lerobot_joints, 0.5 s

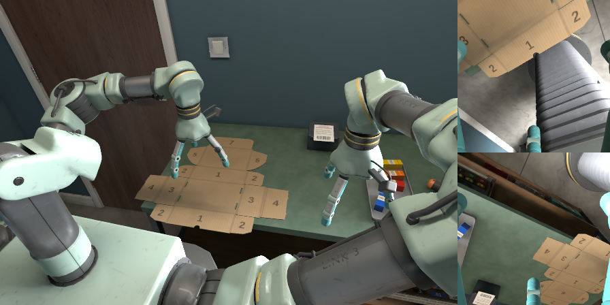R joints -4 132 8 113 -77 92 86, 351 -398 1100, 0 0 -100, 0 100 0, 142, tips 0 -82 147, 71 41 147, -71 41 147. L joints 112 12 -89 92 -107 116 -48, 453 -7 1068, 0 0 -100, 0 -100 0, 142, tips 0 82 147, 71 -41 147, -71 -41 147. Torso joints 311. Base. Camera -129 -316 1580, 74 27 -61, 28 -96 -9
{"right_j1.pos": -3.6, "right_j2.pos": 132.2, "right_j3.pos": 8.3, "right_j4.pos": 113.4, "right_j5.pos": -76.7, "right_j6.pos": 91.7, "right_j7.pos": 86.0, "right_grip.pos": 100, "right_thumb_x.pos": 0.0, "right_thumb_y.pos": -81.8, "right_thumb_z.pos": 146.7, "right_index_x.pos": 70.7, "right_index_y.pos": 40.8, "right_index_z.pos": 146.7, "right_middle_x.pos": -70.7, "right_middle_y.pos": 40.8, "right_middle_z.pos": 146.7, "left_j1.pos": 112.0, "left_j2.pos": 12.0, "left_j3.pos": -89.1, "left_j4.pos": 91.8, "left_j5.pos": -107.2, "left_j6.pos": 116.3, "left_j7.pos": -48.0, "left_grip.pos": 100, "left_thumb_x.pos": 0.0, "left_thumb_y.pos": 82.0, "left_thumb_z.pos": 146.6, "left_index_x.pos": 71.1, "left_index_y.pos": -41.1, "left_index_z.pos": 146.5, "left_middle_x.pos": -71.1, "left_middle_y.pos": -41.0, "left_middle_z.pos": 146.5, "t1.pos": 311.3, "forward.pos": 0.0, "left.pos": 0.0, "turn_left.pos": 0.0}

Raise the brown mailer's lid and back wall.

{"right_j1.pos": -3.5, "right_j2.pos": 132.2, "right_j3.pos": 8.3, "right_j4.pos": 113.4, "right_j5.pos": -76.7, "right_j6.pos": 91.7, "right_j7.pos": 85.9, "right_grip.pos": 79, "right_thumb_x.pos": 0.0, "right_thumb_y.pos": -65.7, "right_thumb_z.pos": 146.0, "right_index_x.pos": 53.1, "right_index_y.pos": 30.7, "right_index_z.pos": 146.2, "right_middle_x.pos": -53.1, "right_middle_y.pos": 30.8, "right_middle_z.pos": 146.2, "left_j1.pos": 106.3, "left_j2.pos": 21.6, "left_j3.pos": -85.0, "left_j4.pos": 88.0, "left_j5.pos": -106.7, "left_j6.pos": 111.3, "left_j7.pos": -40.1, "left_grip.pos": 79, "left_thumb_x.pos": 0.0, "left_thumb_y.pos": 65.7, "left_thumb_z.pos": 146.9, "left_index_x.pos": 52.8, "left_index_y.pos": -29.8, "left_index_z.pos": 147.0, "left_middle_x.pos": -52.8, "left_middle_y.pos": -29.8, "left_middle_z.pos": 147.0, "t1.pos": 311.3, "forward.pos": 0.0, "left.pos": -0.2, "turn_left.pos": 0.0}
